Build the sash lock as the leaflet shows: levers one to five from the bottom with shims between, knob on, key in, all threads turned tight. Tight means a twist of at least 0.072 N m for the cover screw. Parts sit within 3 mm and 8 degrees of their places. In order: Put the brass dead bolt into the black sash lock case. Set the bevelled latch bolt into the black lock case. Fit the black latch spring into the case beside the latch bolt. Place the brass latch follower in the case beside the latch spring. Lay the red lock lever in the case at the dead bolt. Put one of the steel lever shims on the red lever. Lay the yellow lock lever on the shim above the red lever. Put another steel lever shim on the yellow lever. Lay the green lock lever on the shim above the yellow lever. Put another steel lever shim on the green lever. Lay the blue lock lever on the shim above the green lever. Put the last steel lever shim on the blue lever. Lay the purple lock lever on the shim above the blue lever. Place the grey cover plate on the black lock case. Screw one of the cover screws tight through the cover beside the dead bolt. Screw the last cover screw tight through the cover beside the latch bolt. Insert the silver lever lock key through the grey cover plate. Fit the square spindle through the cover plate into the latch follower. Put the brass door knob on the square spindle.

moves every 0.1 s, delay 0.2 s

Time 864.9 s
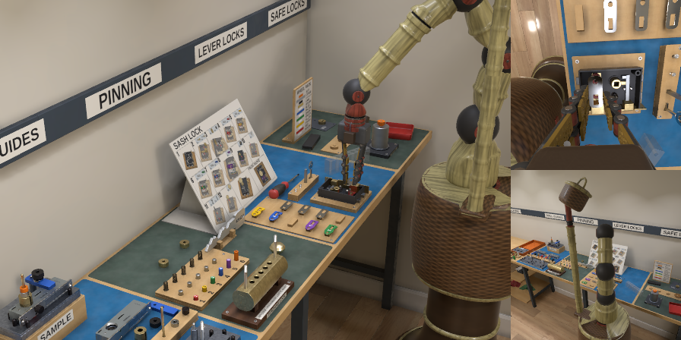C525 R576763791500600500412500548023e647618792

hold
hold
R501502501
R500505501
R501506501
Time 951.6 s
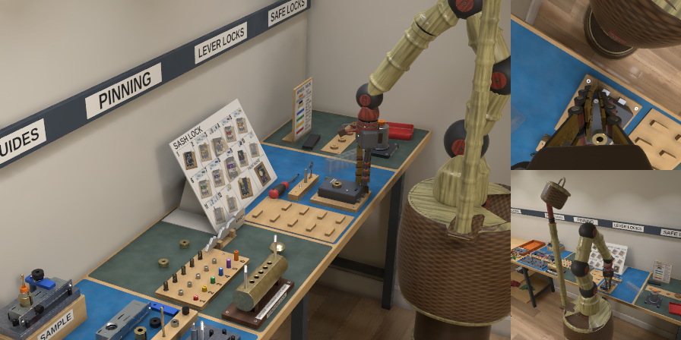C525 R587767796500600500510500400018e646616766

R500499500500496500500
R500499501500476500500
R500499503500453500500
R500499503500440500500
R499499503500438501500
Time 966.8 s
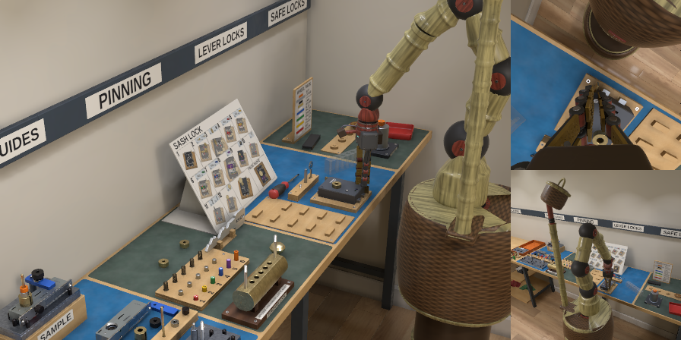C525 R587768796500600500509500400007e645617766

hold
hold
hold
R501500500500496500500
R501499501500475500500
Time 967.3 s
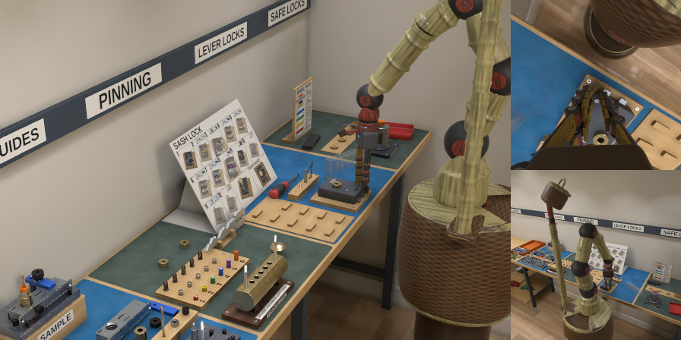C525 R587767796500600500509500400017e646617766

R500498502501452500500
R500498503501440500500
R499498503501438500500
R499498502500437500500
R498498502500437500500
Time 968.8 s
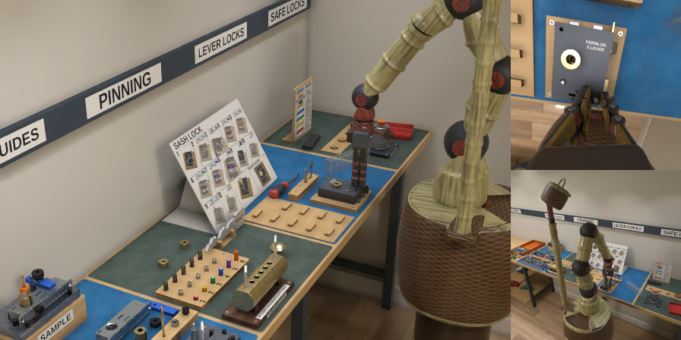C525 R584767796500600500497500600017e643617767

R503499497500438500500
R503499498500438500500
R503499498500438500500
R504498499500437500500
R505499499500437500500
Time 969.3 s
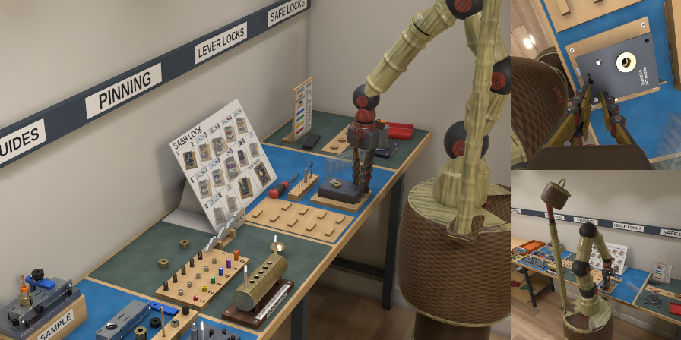C525 R584767794500600500410500543017e644617766

R505499500500438501500
R505499501500438500500
R504498502500442500500
R503498502500462500500
R502499501500484501500
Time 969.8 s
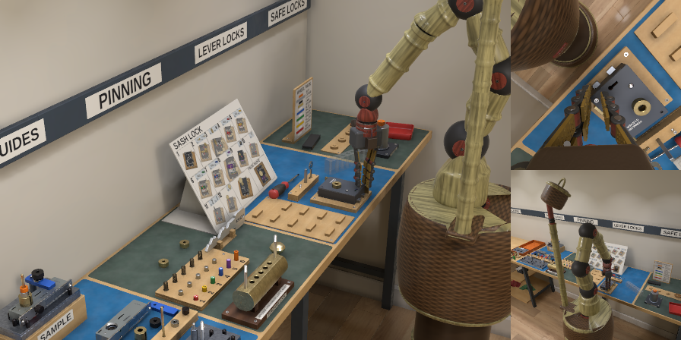C525 R586767794500600500414500449017e645617766

hold
hold
hold
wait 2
R500499501
hold
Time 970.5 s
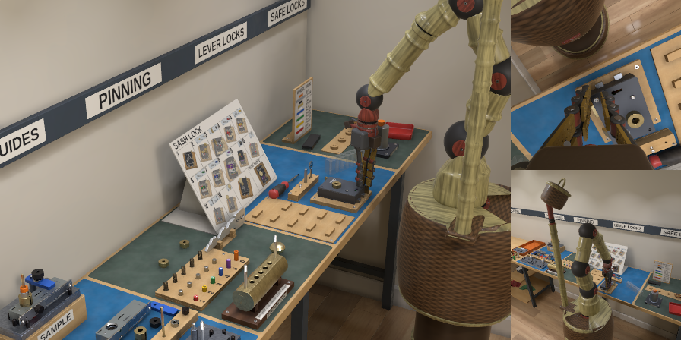C525 R586767795500600500422500438017e646617766

hold
hold
R502500499500500499500
R502500499500500499483
hold
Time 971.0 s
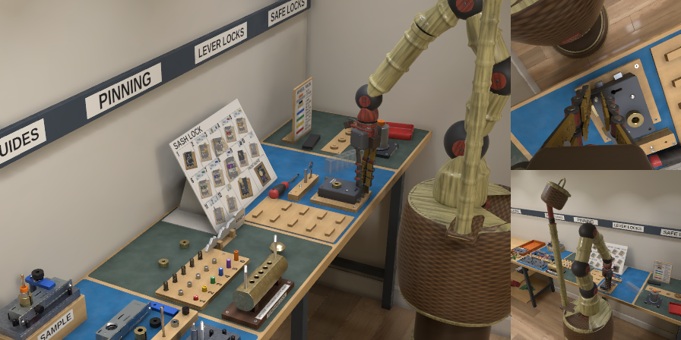C525 R586767795500600500422500438017e645617766

hold
hold
hold
hold
hold
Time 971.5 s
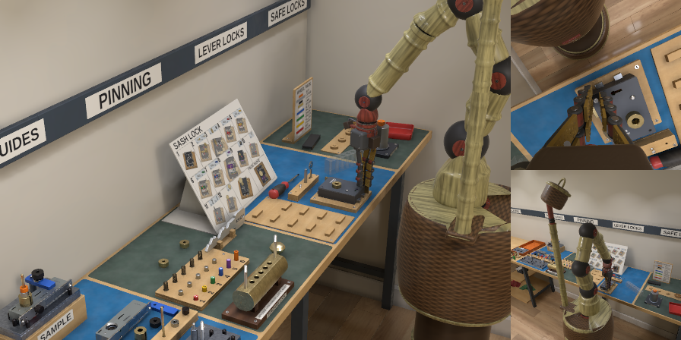C525 R586768794501600500422500438008e645617766

hold
hold
hold
R501499500500504500500
R500499499500524500500
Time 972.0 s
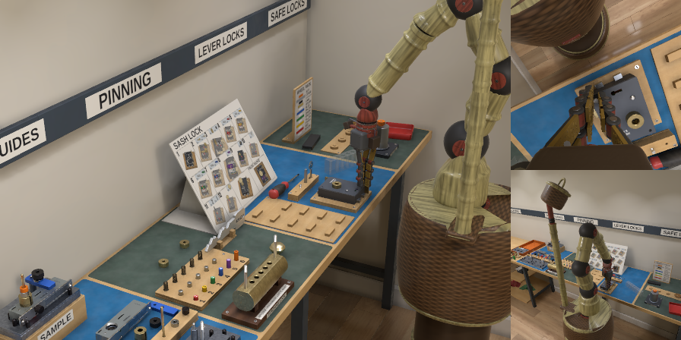C525 R586768794501600500422500438007e645617766

R499499499500547500500
R498499499500559500500
R498499500500562500500
R498499501500562500500
R498499501500563500500
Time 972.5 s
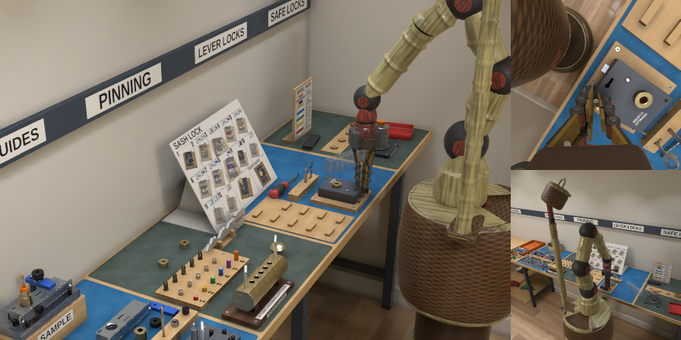C525 R585768794501600500402501519007e644617767

R498499502500563500500
R499499503500563500500
R499499503500562500500
R500499503500562500500
R501499504500563500500
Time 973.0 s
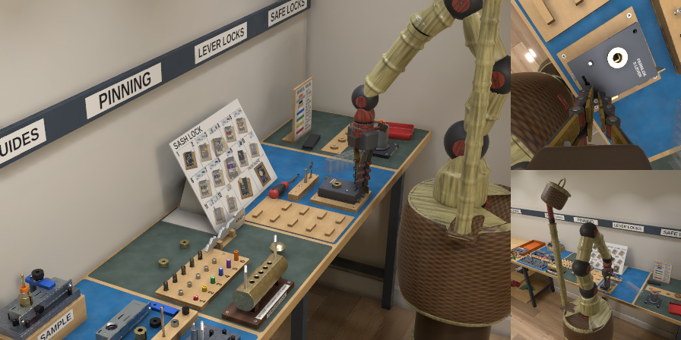C525 R584768795501600500473500596007e643617767

R501499504500563500500
R502499504500563500500
R503499503501563500500
R503499503500563500500
R504499502500562500500
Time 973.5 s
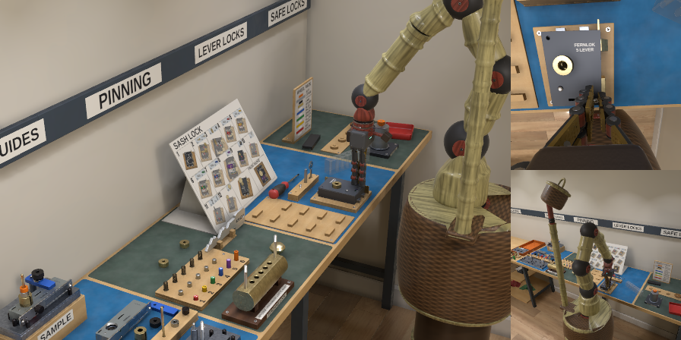C525 R584768797500600500566500575007e643617768

R504499502500562500500
R504499501500563500500
R504499500500563500500
R504499500500563500500
R504499499500563500500
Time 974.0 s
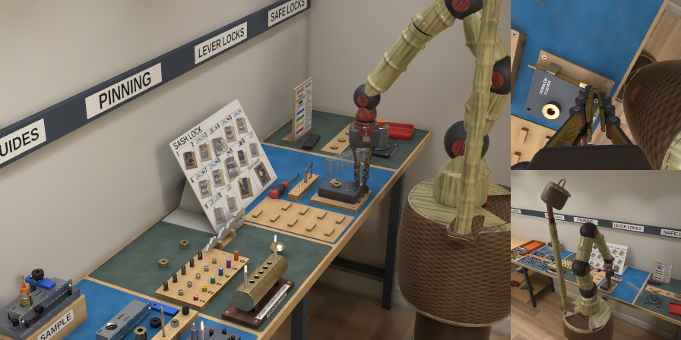C525 R586768797500600500594500465007e644617767

R504499498500563500500
R503499498500562500500
R502499498500558500500
R502499498500538500500
R501499500500516500500
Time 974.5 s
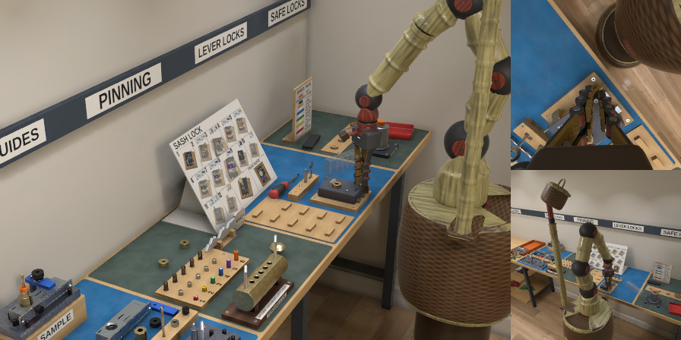C525 R587768796501600501516501401007e645617767

hold
hold
R501499501500500500510
hold
Re504503498
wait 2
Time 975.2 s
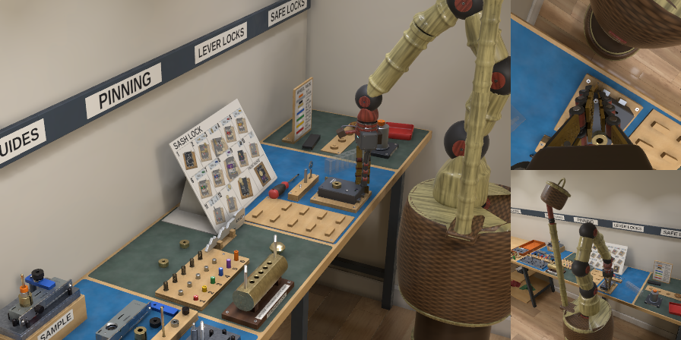C525 R587768796501600500510500400007e645617766

R502499500
R502499500500496500500
R501498501500475500500
R501497502500453500500
R500497503500441500500
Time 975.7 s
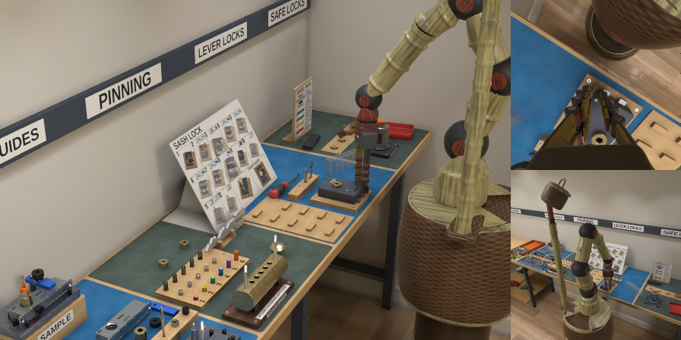C525 R587767796501600501532500405017e646617766

R499498503500438500500
R498499502500437500500
R498499502500437500500
R498498501500438500500
R498498500500438500500
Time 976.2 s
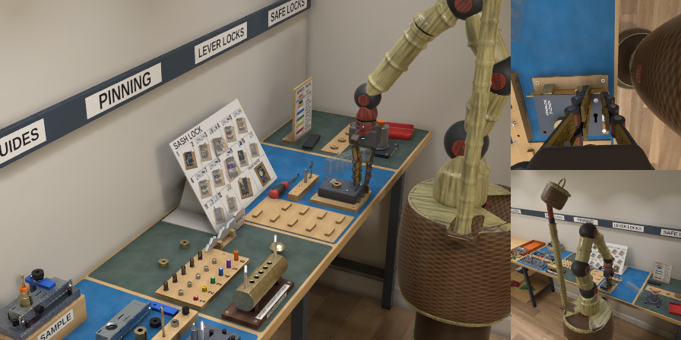C525 R585767797500600501599500485017e645617767

R498499499500438500500
R498499499500437500500
R499499499500437500500
R499499498500438500500
R500499497500438500500
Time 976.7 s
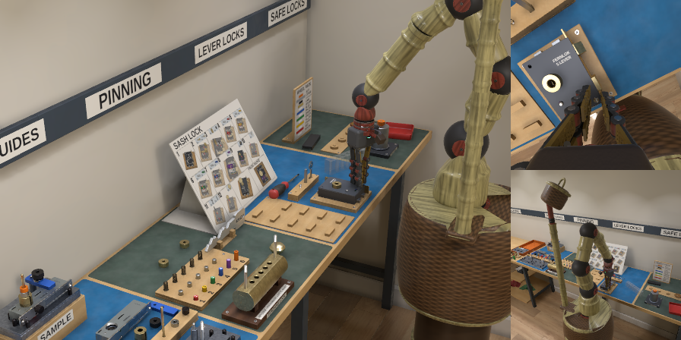C525 R584767797500600500567500574017e644617767

R501499497500438500500
R502499497500437500500
R502499497500437500500
R502498497500438500500
R503498497500438500500
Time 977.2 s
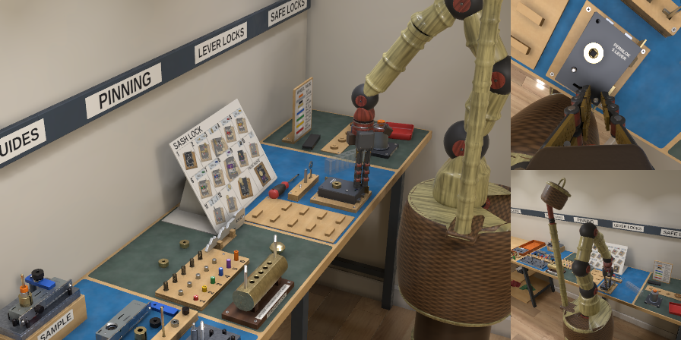C525 R584767795500600500464500593017e644617767

R504499498500438500500
R504499499500437500500
R504499500500437500500
R505498500500438500500
R505498501500438500500
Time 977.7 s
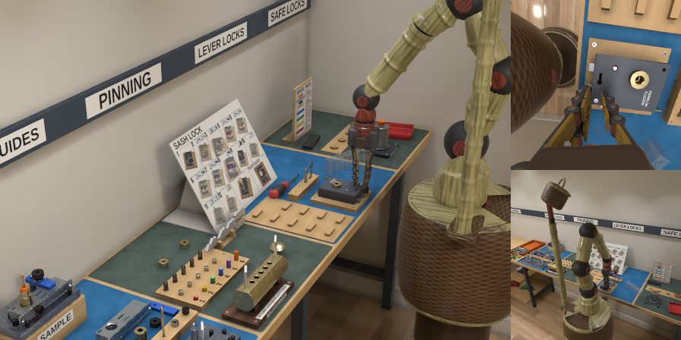C525 R585767794501600500400501499017e645617766

R504498502500442500500
R503499501500462500500
R502499500500484500500
hold
hold
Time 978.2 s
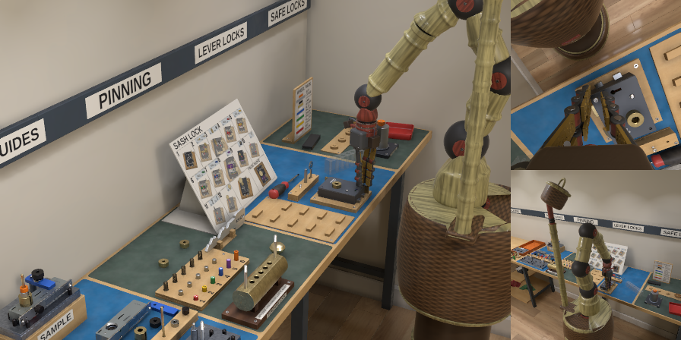C525 R586767794501600500422501437017e645617766

R502500501500501501500
R502502501499501501483
hold
hold
hold
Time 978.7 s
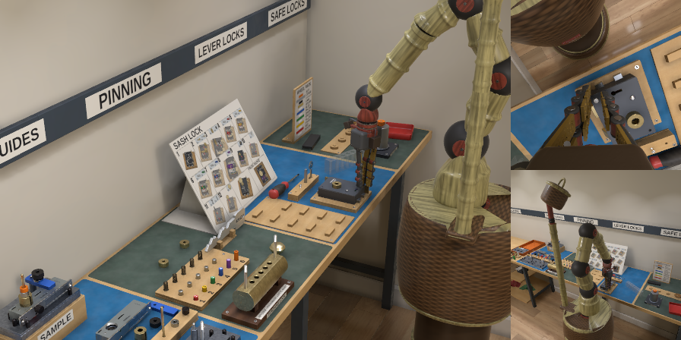C525 R586767794500600500422500438017e645617766

hold
hold
hold
hold
hold
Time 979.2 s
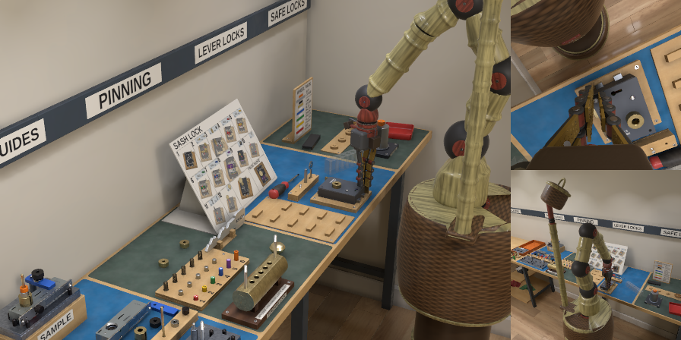C525 R586768794500600500422500438008e645617766

hold
R501499501500504500500
R500499500500524500500
R499499500500547500500
R498499500500560500500
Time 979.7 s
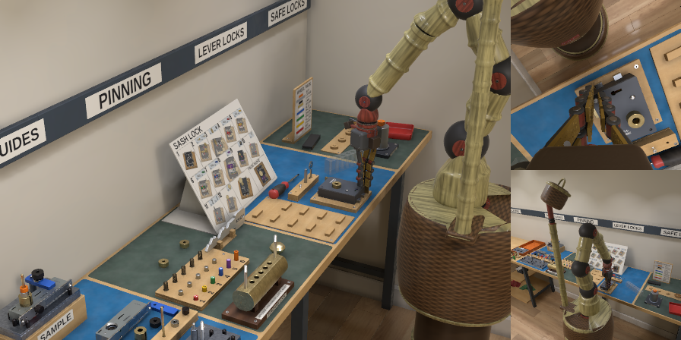C525 R586768794500600500415500448007e645617766

R498499501500562500500
R498499501500562500500
R498499502500562500500
R498499503499563500500
R499499503499563501500
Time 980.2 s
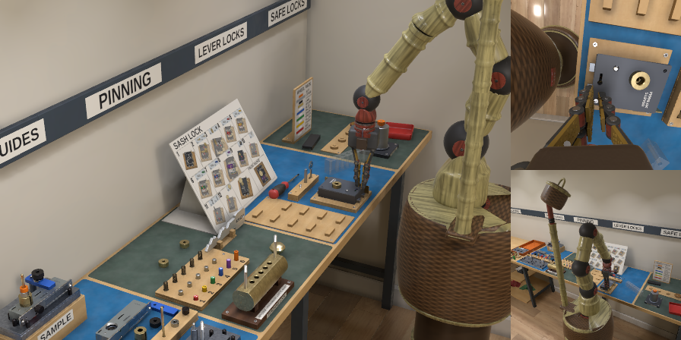C525 R584768794500600500413500550007e644617767

R500499504500563500500
R500499504500562500500
R501499504500562500500
R502499504500563500500
R503499504500563500500
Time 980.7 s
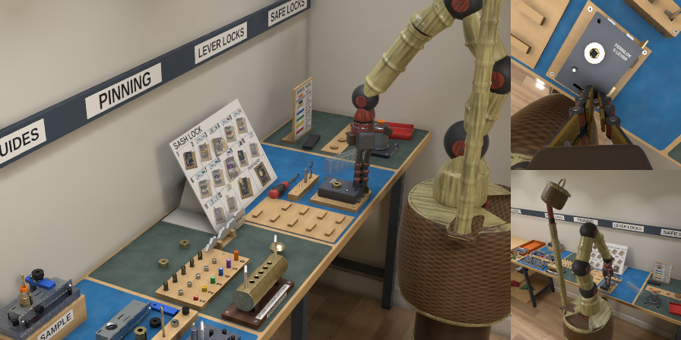C525 R583768796500600500506500600007e643617767

R503499504499563500500
R504499503499562500500
R504499503500562500500
R505499502500563500500
R505499501500563500500
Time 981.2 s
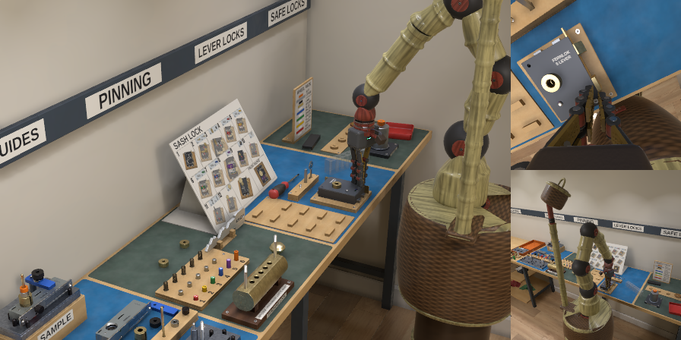C525 R584768797500600500592500540007e643617768

R505499500499562500500
R504499500499562500500
R504499499499563500500
R504499498500563500500
R503499497500563500500
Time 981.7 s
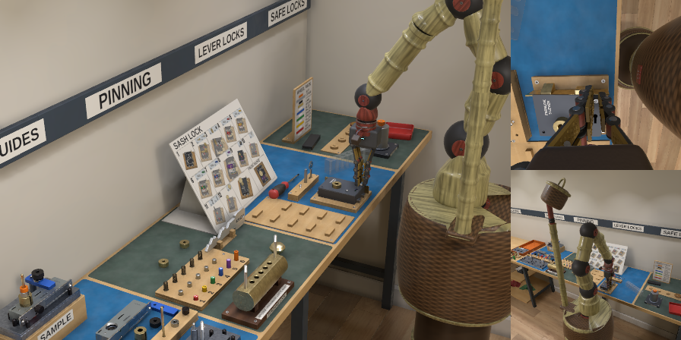C525 R586768797500600499570500428008e644616767

R502499497500559500500
R501499498499538500500
R501499500499516500500
hold
hold
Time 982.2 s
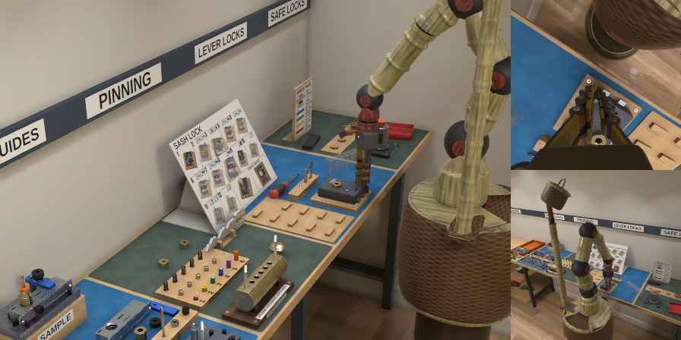C525 R587768796500600499510499401007e645616767

R501499501501500500510
hold
hold
hold
hold
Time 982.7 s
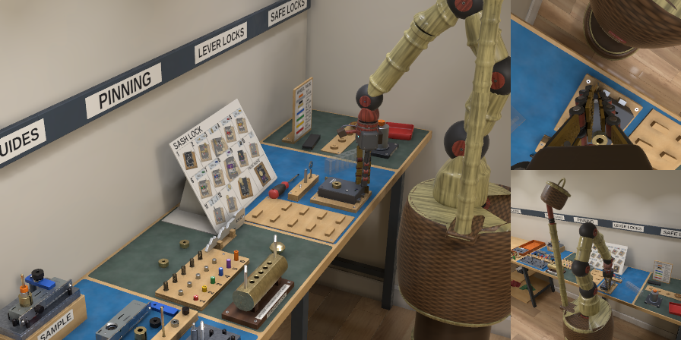C525 R587768796500600500510500400009e645616767

hold
R501499499
R501495499
R502490500
R502487500
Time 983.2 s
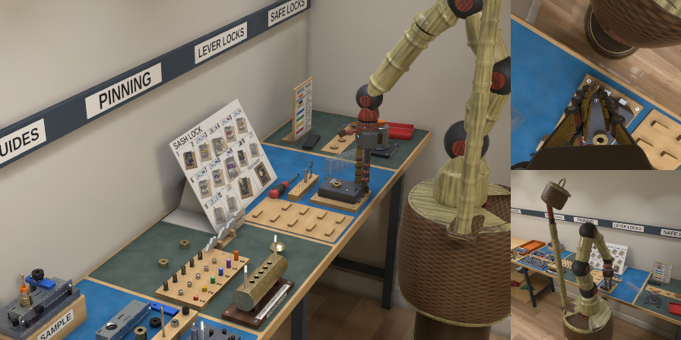C525 R587767796500600500510500400017e645616766

R501488501499497500500
R498491505500479500500
R495493510500459500500
R493494510500447500500
R491494509500445500500
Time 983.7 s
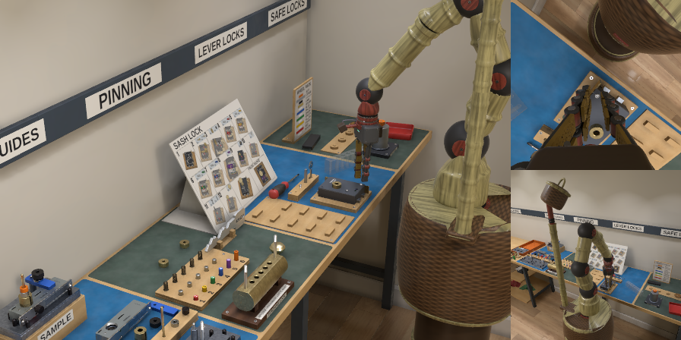C525 R585762798500600500546500411017e648615765

R487494506501445501500
R482494504501445501500
R475493499500445500500
R468493495500445500500
R464492492500446501500
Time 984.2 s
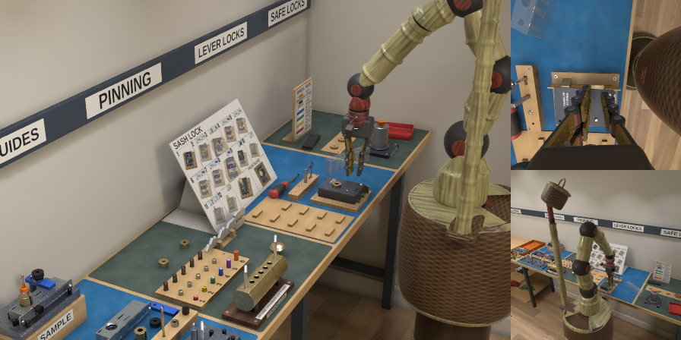C525 R575759800500600500599500488017e643615768

R463492490500446501500
R463492491500445501500
R463494493500445501500
R463497497500446501500
R464500501500446501500
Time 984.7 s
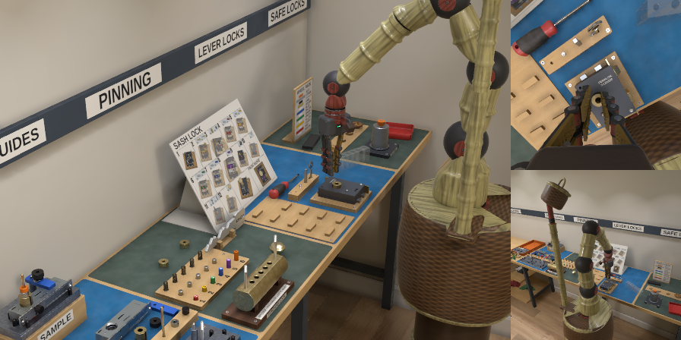C525 R558757796500600500573500568017e631617770

R466505507500447501500
R469509513500450501500
R474512516500458501500
R480512516500466501500
R487512512500477501500
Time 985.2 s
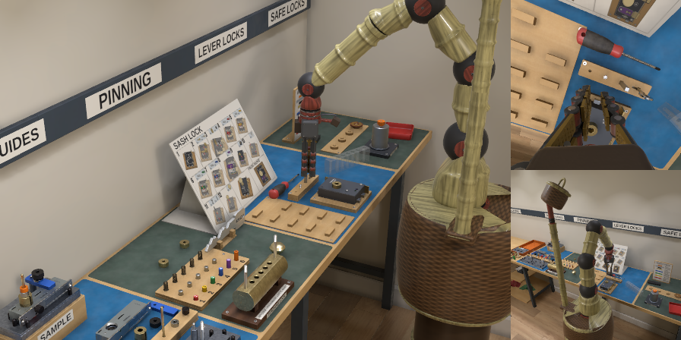C525 R540761800501600499494501600017e615622775

R494512508501487501500
R499507503501494501500
R501502501
hold
hold
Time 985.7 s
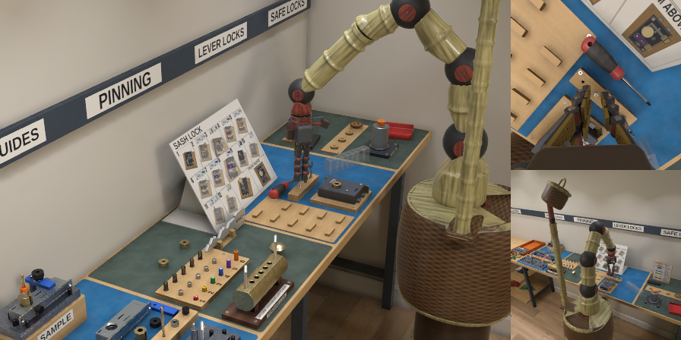C525 R536766804500600500470500596017e610625778

R501508500
R501516500
R502518500
R501511501
R501504500
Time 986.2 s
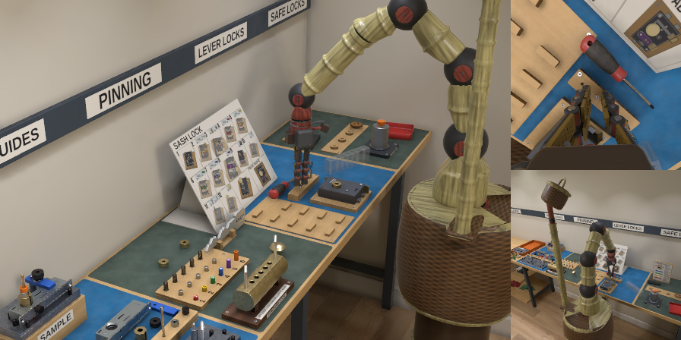C525 R536772804500600500471500596017e607628779

R502500500
R501499500
R501499501500500500483
hold
hold
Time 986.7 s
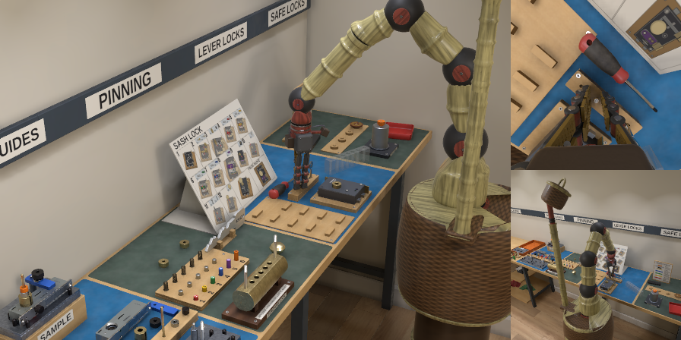C525 R536773804500600500471500596017e606628779

hold
hold
hold
hold
hold
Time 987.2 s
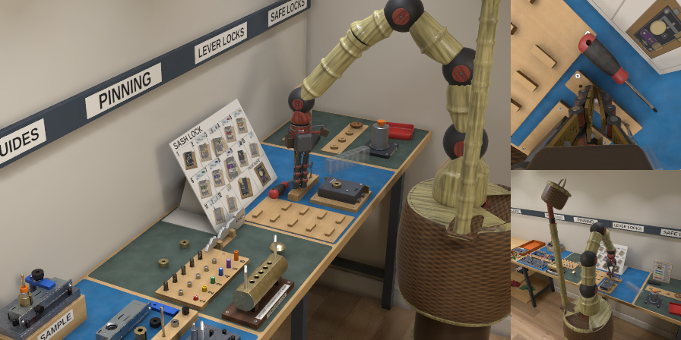C525 R536773804500600500471500596008e606628779

hold
hold
hold
hold
R502494500
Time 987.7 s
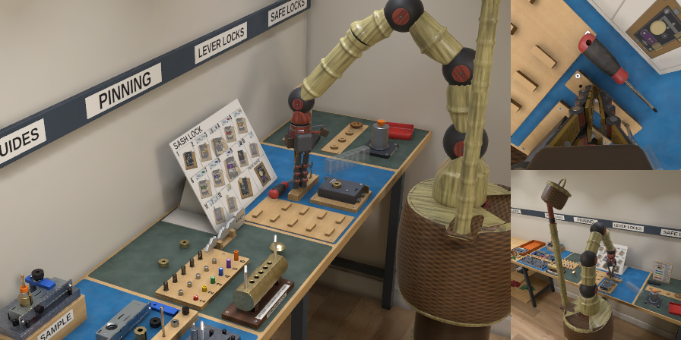C525 R536773804500600500471500596007e606628779

R502490500
R501488500
R502489500
R503487499500496500500
R505484498500490500500
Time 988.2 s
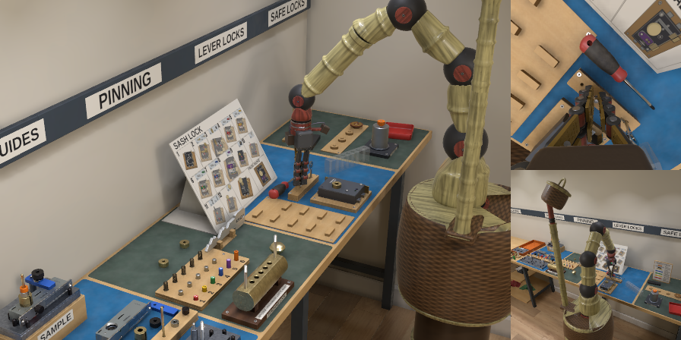C525 R536769804500600500471500596007e608627778

R508485496500481500500
R511489494500473500500
R514493492500464500500
R516494490500458500500
R517493489500453500500
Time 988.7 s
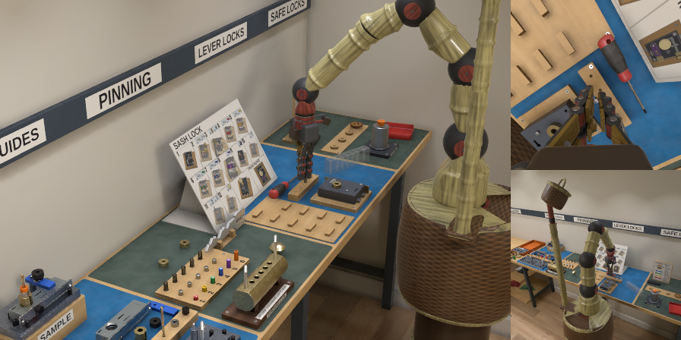C525 R541764800500600500431500573007e614623776

R519493489500451500500
R519493489500450500500
R519494489500451500500
R517494489500453500500
R515494490500457500500
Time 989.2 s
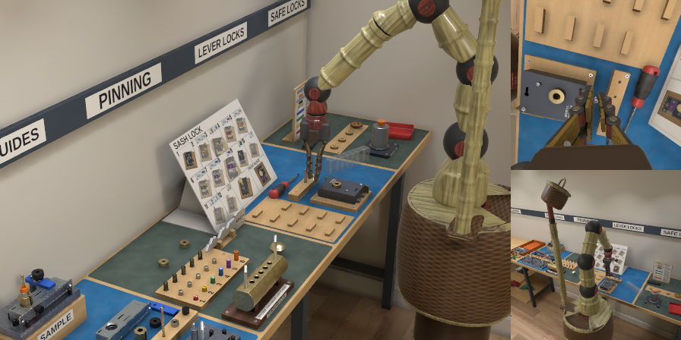C525 R549761795500600500400500504007e622620772

R513496492500464500500
R511499494500471500500
R508505497500482500500
R504509499500491500500
R502507500
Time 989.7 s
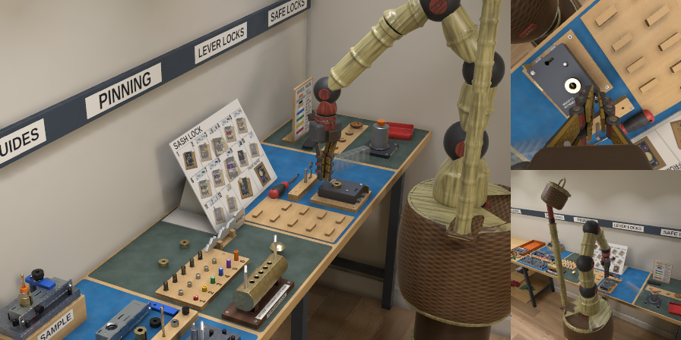C525 R554761791500600500414500448007e627619770

R502502500500499500500
hold
hold
R501499500
hold
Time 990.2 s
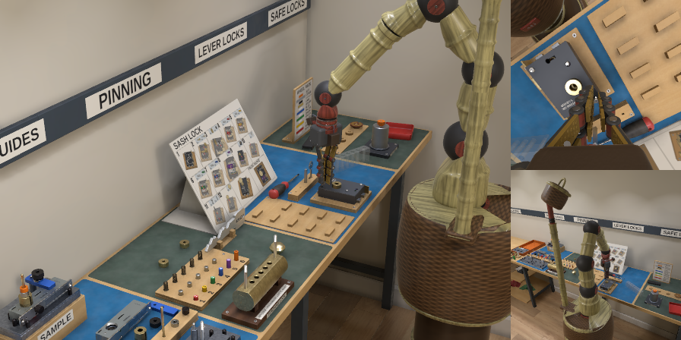C525 R555763791500600500416500446007e626619770

hold
R500499500
hold
hold
hold
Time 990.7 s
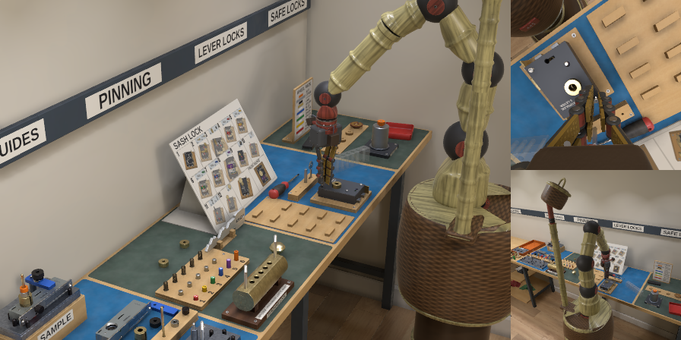C525 R554763791500600500416500446007e625619770

R502501502
R503504504
R502505503
R501504502
R501504500
R502506500
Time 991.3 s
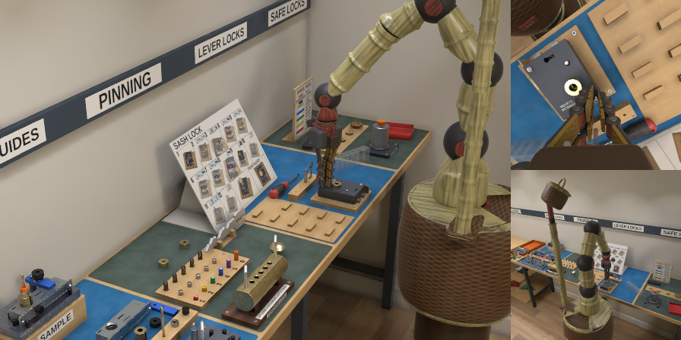C525 R555766792500600500416500446007e624620771

hold
hold
hold
R500499500500524500500
R499498500500549500500
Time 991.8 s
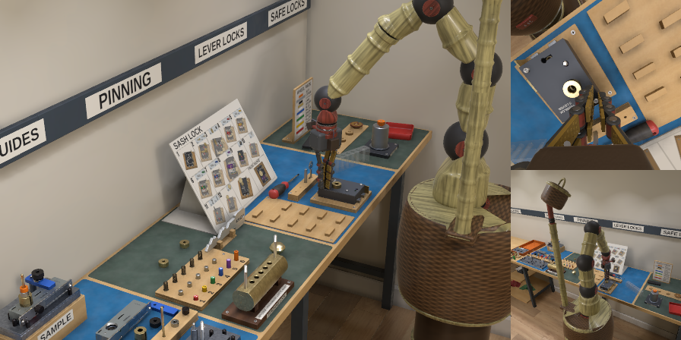C525 R555767792500600500415500447007e623621771

R498498500499562500500
R498498501499562500500
R498498501499562500500
R498498502500562500500
R499498503500563500500
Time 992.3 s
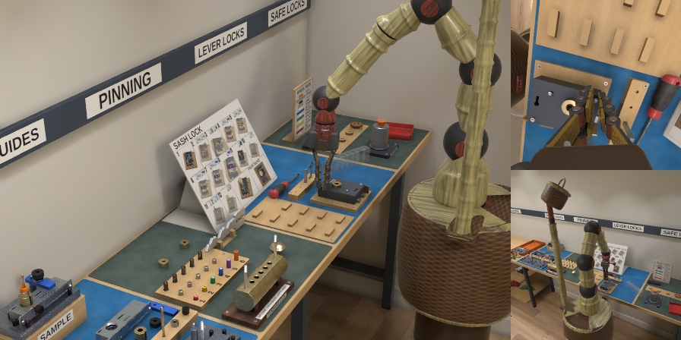C525 R553767791500600500413500549007e622621771

R499498503500563500500
R500498504500562500500
R501498504500562500500
R501498504500562500500
R502498504500563500500
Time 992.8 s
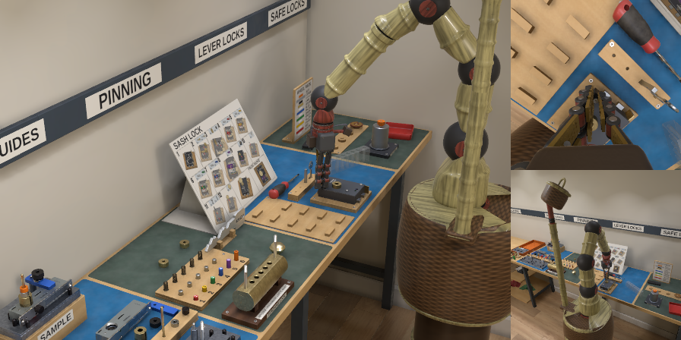C525 R552767793500600500494500600007e621621772

R503498504499563500500
R503498504499562500500
R504498503500562500500
R504498502500562500500
R505498501500562500500
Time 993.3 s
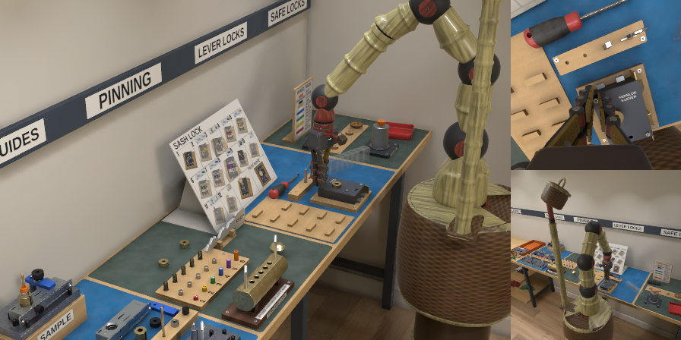C525 R553767794500600500591500541007e621621772

R505498501500563499500
R505498500500563499500
R504498500499558500500
R503498500500538500500
hold
